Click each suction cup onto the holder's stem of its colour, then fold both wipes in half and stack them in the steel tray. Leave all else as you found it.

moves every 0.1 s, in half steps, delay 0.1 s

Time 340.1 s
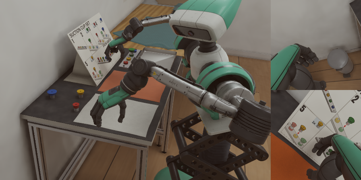C530 R483666613500600501401500512042t515518624i524575626m506575625r490540566l479539560e582617653 L491644448500600500600500508052t515486624i521420626m504419625r488419622l473417609e584608401

R455500393499474502500
R455500393500474500500
R455500393500472500500
R453500393500472500500
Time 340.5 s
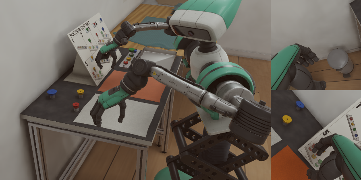C530 R474666592500600500400500494042t515518624i524575626m506575625r490540566l479539560e560631652 L491644448500600500600500508052t515486624i521420626m504419625r488419622l473417609e584608401

R455500393499474502500e399548445
R455500391499474502500e405536439
R455498391499474502500
R455498391500472500500
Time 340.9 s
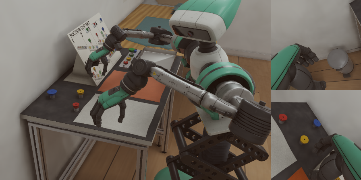C530 R466666573500600500403500477042t515518624i524575626m506575625r490540566l479539560e539642641 L491644448500600500600500508052t515486624i521420626m504419625r488419622l473417609e584608401

R455500393500472500500
R455500393499474502500
R454502395499474502500
R457510398499474502500
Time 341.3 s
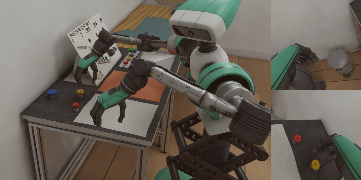C530 R455666549500600501410501457042t515518624i524575626m506575625r490540566l479539560e523646625 L491644448500600500600500508052t515486624i521420626m504419625r488419622l473417609e584608401

R460520406497476501500e459502427
R473536436497484501500
R486544469
R496534494499498502500
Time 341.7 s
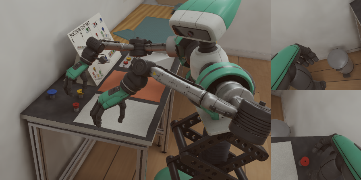C530 R448669530501600501418501443042t515518624i524575626m506575625r490540566l479539560e514647610 L491644448500600500600500508052t515486624i521420626m504419625r488419622l473417609e584608401

R498514499
R499500502
hold
hold
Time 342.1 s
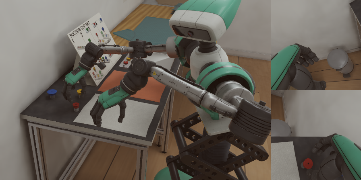C530 R447674529500600500418500443042t515518624i524575626m506575625r490540566l479539560e514649610 L491644448500600500600500508052t515486624i521420626m504419625r488419622l473417609e584608401

R499520504
R499540504
R500552504498500499500
R501544503
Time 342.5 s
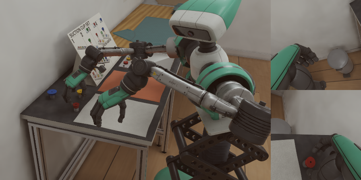C530 R447679530500600500418500443042t515518624i524575626m506575625r490540566l479539560e515650610 L491644448500600500600500508052t515486624i521420626m504419625r488419622l473417609e584608401

R502528501
R501510498
hold
R500500500
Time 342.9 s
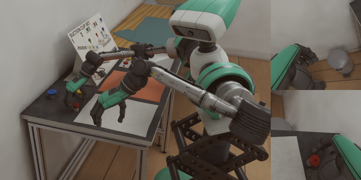C530 R447684530500600499418499443042t515518624i524575626m506575625r490540566l479539560e516653611 L491644448500600500600500508052t515486624i521420626m504419625r488419622l473417609e584608401

hold
Rt500506500i500494500m500495500
hold
Ri500494500m500495500
Rt500504500i500494500m500495500
Rt500503500i500494500m500495500
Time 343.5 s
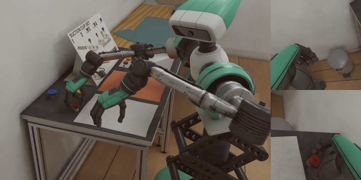C530 R447684530500600499418500443031t515524624i524569626m506570625r490540566l479539560e516653611 L491644448500600500600500508052t515486624i521420626m504419625r488419622l473417609e584608401

Rt500504500i500494500m500495500
Rt500504500i500494500m500495500
Rt499500500i500498500m500499500
Rt500507498i499496498m500497498r500500499l500500499
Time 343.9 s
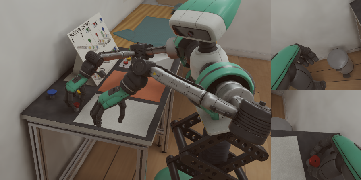C530 R447684530500600499418500443023t515526625i524563626m506565626r490540566l479539560e516653611 L491644448500600500600500508052t515486624i521420626m504419625r488419622l473417609e584608401

Rt501516496i499493497m500494497r500500497l500500497
Rt503521494i499491497m500491497l501500497
Rm500492497r500500497
Ri498490497m499490496r500500497l501501497
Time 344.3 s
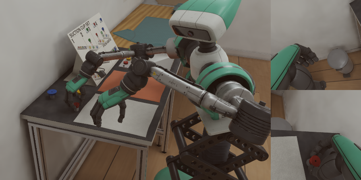C530 R447684530500600499418500443019t515529624i524561625m506564625r490540564l479539557e516653611 L491644448500600500600500508052t515486624i521420626m504419625r488419622l473417609e584608401

hold
Ri498489497r500500497l500500498
Rm500491497r500500497l500500498
hold
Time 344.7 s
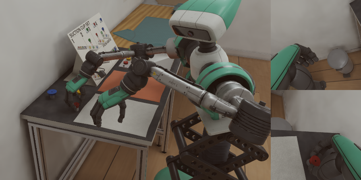C530 R447684530500600499418500443017t515530624i524561625m506563625r490540561l479540555e516653611 L491644448500600500600500508052t515486624i521420626m504419625r488419622l473417609e584608401

R502494501t502518494m500492497r500501497l500501498
R500472500
R501446503
R505418510500502500500r499501499l500501499
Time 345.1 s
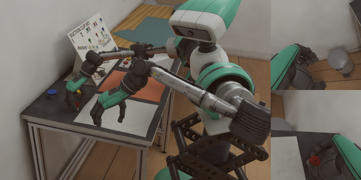C530 R447682530500600499418500443017t515530624i524560626m506563625r490541557l479541552e516652611 L491644448500600500600500508052t515486624i521420626m504419625r488419622l473417609e584608401

R512408526500506500500e494460515
R524426556500514500500e512466543
R534458585501522498500r500502499
R541486603501524498500
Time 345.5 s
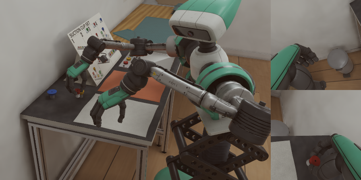C530 R449666535499600499416499446017t515530624i524560626m506563625r490542556l478542551e516646615 L491644448500600500600500508052t515486624i521420626m504419625r488419622l473417609e584608401

R544498606501526498500
R545502607501526496500
R545502607500526496500
R544502606500526496500
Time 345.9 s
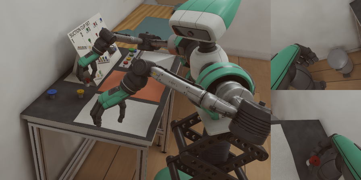C530 R457664553500600499408499460017t515530624i524560626m506563625r490543556l478542551e527645631 L491644448500600500600500508052t515486624i521420626m504419625r488419622l473417609e584608401

R544504606501526498500
R545502607501526498500
R545502609501526496500
R545502607501526496500
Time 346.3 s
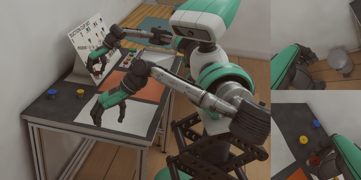C530 R467665577501600499402500479017t515530624i524560626m506563625r490543556l478542551e544640645 L491644448500600500600500508052t515486624i521420626m504419625r488419622l473417609e584608401

R544502606501524496500
R544500606501524498500
R544500606499526497500
R545500607499526497500e602434506
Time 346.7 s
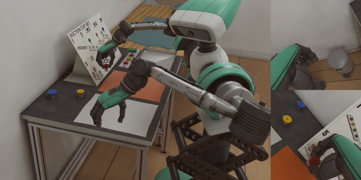C530 R475665598502600499400502496017t515530624i524560626m506563625r490543556l478542551e565628653 L491644448500600500600500508052t515486624i521420626m504419625r488419622l473417609e584608401

R545502607501526498500
R544500606501526498500
R544502606501526498500
R544500606501526498500
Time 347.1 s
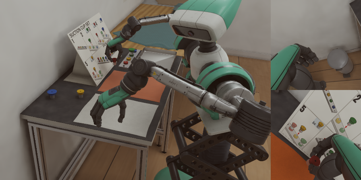C530 R485666619503600498401503515017t515530624i524560626m506563625r490543556l478542551e585615653 L491644448500600500600500508052t515486624i521420626m504419625r488419622l473417609e584608401

R544500604501526498500
R544502600501524496500
R540502594501522498500
R534500581501520498500
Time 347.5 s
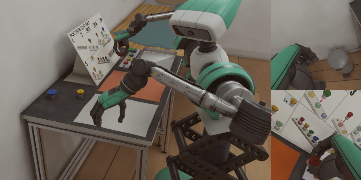C530 R493666640504600497405504532017t515530624i524560626m506563625r490543556l478542551e598608649 L491644448500600500600500508052t515486624i521420626m504419625r488419622l473417609e584608401

R527500564501516498500e525498490
R516500536
hold
hold
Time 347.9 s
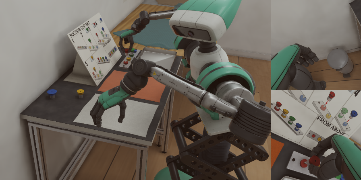C530 R499666653504600497409505542017t515530624i524560626m506563625r490543556l478542551e603607647 L491644448500600500600500508052t515486624i521420626m504419625r488419622l473417609e584608401

hold
hold
R497510501500502500500
R495522502
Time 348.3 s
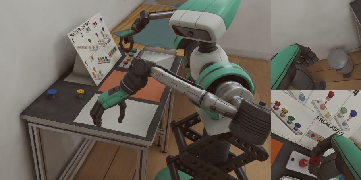C530 R499666653505600497409505542017t515530624i524560626m506563625r490543556l478542551e603607647 L491644448500600500600500508052t515486624i521420626m504419625r488419622l473417609e584608401

R494528504
R494528504
R497528503
R497528501
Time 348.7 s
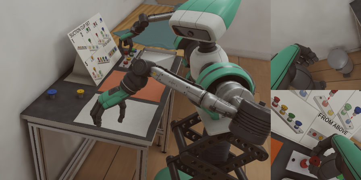C530 R498671654505600497410506542017t515530624i524560626m506563625r490543556l478542551e602607647 L491644448500600500600500508052t515486624i521420626m504419625r488419622l473417609e584608401

R500526500
R500524500
R500514500
hold
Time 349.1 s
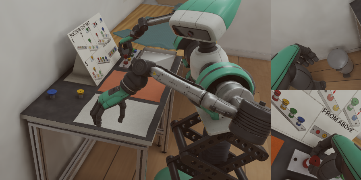C530 R497677654505600497410505542019t515529624i524561626m506564625r490543556l478542551e600607648 L491644448500600500600500508052t515486624i521420626m504419625r488419622l473417609e584608401

hold
hold
Rt501510497i499495498m500495498
Rt500501500i500499500m500499500
Rt500499500i500501500m500501500
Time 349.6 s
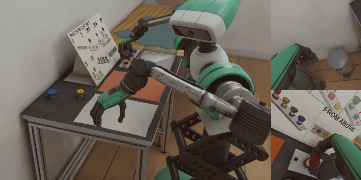C530 R497678654504600497410505542020t515528624i524561626m506564625r490543556l478542551e600608648 L491644448500600500600500508052t515486624i521420626m504419625r488419622l473417609e584608401

Rt500499500i500502500m500502500
Rt500499500i500502500m500502500
Rt500498500i500503500m500502500
Rt500493500i500511500m500507500r500498504l501498502
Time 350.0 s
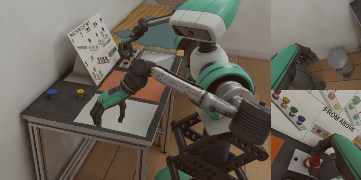C530 R497677654504600497410505542025t515526624i524564626m506567626r490543556l478542551e600608648 L491644448500600500600500508052t515486624i521420626m504419625r488419622l473417609e584608401

Rr500499503l501497503
Rt500497500i499506500r500498507l500498505
Rr500500504
Rr500500504l500500502
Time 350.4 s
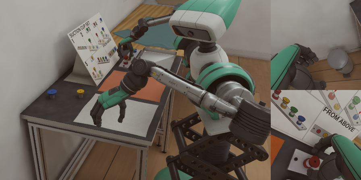C530 R497677654504600497410505542039t515520624i524573626m506573626r490541561l478539555e600608648 L491644448500600500600500508052t515486624i521420626m504419625r488419622l473417609e584608401

Rr500500502l501500502
R500490500501500503500r500500502
R501474498502500505500l501500502
R508466495504500508500r500499501
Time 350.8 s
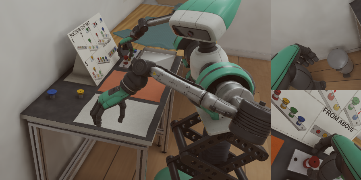C530 R497676654503600497410504543038t515520624i523573626m506573626r490541564l479539558e600607648 L491644448500600500600500508052t515486624i521420626m504419625r488419622l473417609e584608401

R524470488504500506500r500499501l500500501
R533484485503500503500r500499501l500500501
R533502485
R523516489
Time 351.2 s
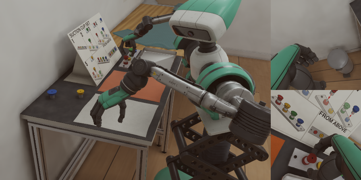C530 R501672652500600500410500543038t515520624i523573626m506573626r490540566l479539559e606605645 L491644448500600500600500508052t515486624i521420626m504419625r488419622l473417609e584608401

R511520493
R503520499
R500518500
R502522501i500501500
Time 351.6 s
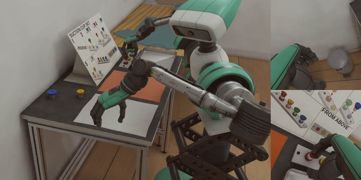C530 R504674651499600500410499543037t515520624i523572626m506573625r490540566l479539559e608604643 L491644448500600500600500508052t515486624i521420626m504419625r488419622l473417609e584608401

R502524501
R502526501i501502500
Rm500502501
Rm500503501
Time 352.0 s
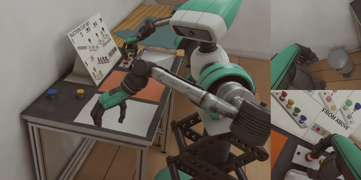C530 R503675651498600501410497542037t515520624i523572625m506572624r490540566l479539559e608604644 L491644448500600500600500508052t515486624i521420626m504419625r488419622l473417609e584608401

Ri501503501m500503502
hold
R503518499t500497500i501507501m500507502
R501496496t500492500i501513501m500513502
R495470490498498495500i501514501m500514502e502502501
R480450463499492497500m500512501e493506506
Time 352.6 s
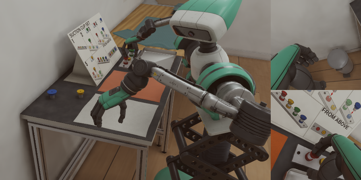C530 R504674650499600500410499543044t515517624i524577625m506576625r490540566l479539559e609604643 L491644448500600500600500508052t515486624i521420626m504419625r488419622l473417609e584608401

R471446429499488497500i499499500m500500499
R464466403499484497500i499496500m500495499
R458486395500482500500i499496500
R455500393500480500500i500498500
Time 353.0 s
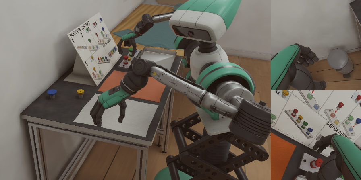C530 R499665638500600500407500536056t515512624i524583626m506584625r490540566l479539559e605605646 L491644448500600500600500508052t515486624i521420626m504419625r488419622l473417609e584608401

R455502391500480500500
R456500390498482499500
R456500390497482501500
R455500391499482502500
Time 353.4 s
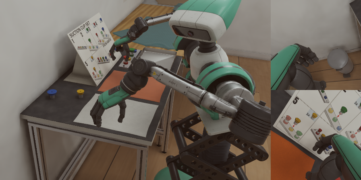C530 R490665617500600500403500523054t515512624i524581626m506581625r490540566l479539559e589611651 L491644448500600500600500508052t515486624i521420626m504419625r488419622l473417609e584608401

R455500391500480500500
R452500394500480500500
R447500397500480500500
R437500401499480502500e375588457
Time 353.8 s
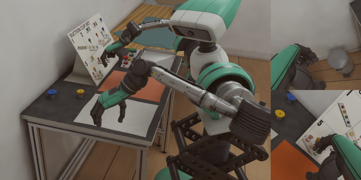C530 R481665595500600500401500510054t515512624i524581626m506581625r490540566l479539559e566627653 L491644448500600500600500508052t515486624i521420626m504419625r488419622l473417609e584608401

R425500410499480502500e382570443
R411500424500480500500e393552437
R404502436500480500500
R396502446499480502500
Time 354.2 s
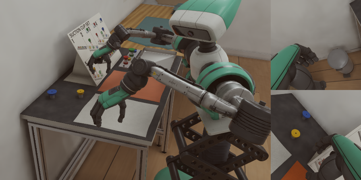C530 R466665577501600500400501497054t515512624i524581626m506581625r490540566l479539559e541642643 L491644448500600500600500508052t515486624i521420626m504419625r488419622l473417609e584608401

R393502454499482502500
R390500457499482502500
R389500459499482502500
R389500459500482504500
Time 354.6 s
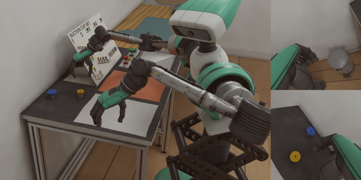C530 R445665567501600500401501484054t515512624i524581626m506581625r490540566l479539559e525647628 L491644448500600500600500508052t515486624i521420626m504419625r488419622l473417609e584608401

R391502459500482504500
R393508460499482504500
R401518463499482504500
R430532476
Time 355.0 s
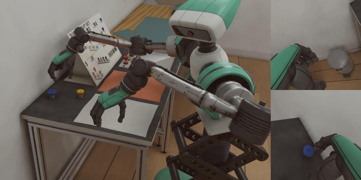C530 R424666559501600500404501471054t515512624i524581626m506581625r490540566l479539559e513644610 L491644448500600500600500508052t515486624i521420626m504419625r488419622l473417609e584608401

R463540490500494504500e491498473
R487532501
hold
hold
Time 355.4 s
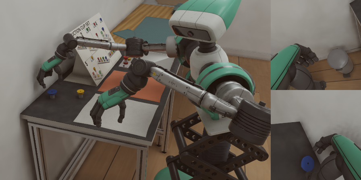C530 R414672555500600500406500465054t515512624i524581626m506581625r490540566l479539559e510643601 L491644448500600500600500508052t515486624i521420626m504419625r488419622l473417609e584608401

hold
hold
R499522502
R499542504500502500500
